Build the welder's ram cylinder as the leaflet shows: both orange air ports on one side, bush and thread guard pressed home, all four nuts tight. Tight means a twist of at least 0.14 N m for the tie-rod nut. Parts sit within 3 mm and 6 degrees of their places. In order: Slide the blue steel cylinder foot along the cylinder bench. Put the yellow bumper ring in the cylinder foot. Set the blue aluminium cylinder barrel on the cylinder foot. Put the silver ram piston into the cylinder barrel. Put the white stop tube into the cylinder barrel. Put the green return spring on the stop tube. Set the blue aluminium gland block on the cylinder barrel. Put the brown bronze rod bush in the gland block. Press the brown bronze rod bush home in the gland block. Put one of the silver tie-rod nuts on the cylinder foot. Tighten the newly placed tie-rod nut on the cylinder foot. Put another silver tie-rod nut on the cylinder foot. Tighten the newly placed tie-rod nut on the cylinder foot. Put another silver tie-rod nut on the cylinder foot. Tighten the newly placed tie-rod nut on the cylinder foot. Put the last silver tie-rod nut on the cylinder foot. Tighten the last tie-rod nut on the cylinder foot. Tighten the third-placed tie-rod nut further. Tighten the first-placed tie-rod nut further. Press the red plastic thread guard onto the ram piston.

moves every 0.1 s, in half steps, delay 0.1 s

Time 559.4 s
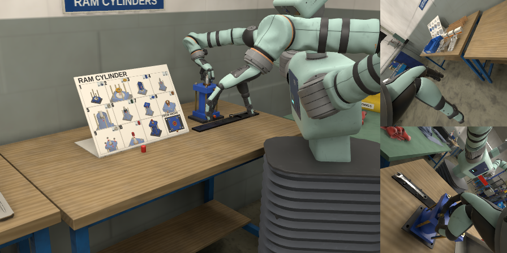C519 R519605703501600500545500411001t513529590i520549591m505537555e573552695 L523567463500600500596500527081t513510603i518411604m503410605e618527451

Rt503506497i497494497
Rt503506497i499494497m500501499
Ri500494497
R504498499t503505497i501495497
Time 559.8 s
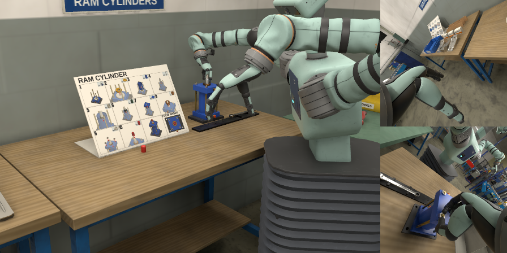C519 R520605703500600500532500405003t514528590i515549591m505538553e574552695 L523567463500600500596500527081t513510603i518411604m503410605e618527451

Rt502504498i501496498
Rt500502499i500499499
R504498499500494500500t499500500i500501500
R504500499500464500500t500499500
